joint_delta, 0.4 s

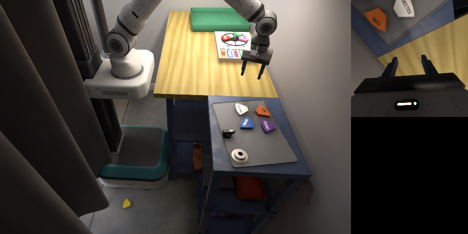R joints 11 35 88 3 56 98, 643 -104 975, 2 4 -100, -94 35 0, 60. Torso joints 493. Base. Camera 365 -912 1517, -5 70 -72, 100 6 0

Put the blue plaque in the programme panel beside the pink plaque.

R609531457480511452500
